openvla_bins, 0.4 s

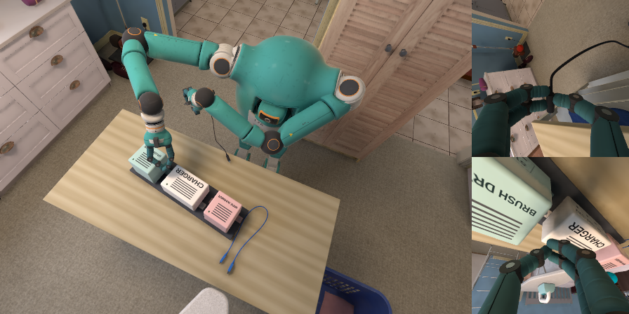R -263 33 851, 0 85 53, 99 -9 13, 0, tips 0 -6 144, 12 2 146, -12 2 146. L -207 -251 1060, -40 -15 90, 35 89 31, 5, tips 0 12 129, 12 -9 130, -12 -11 131. Base. Camera 1752, 7 -47 -88

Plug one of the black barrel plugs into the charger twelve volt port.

128 128 128 128 128 128 0 128 128 128 128 128 128 128 128 128 140 175 111 125 116 105 0 128 128 128 128 128 128 128 128 128 128 128 128
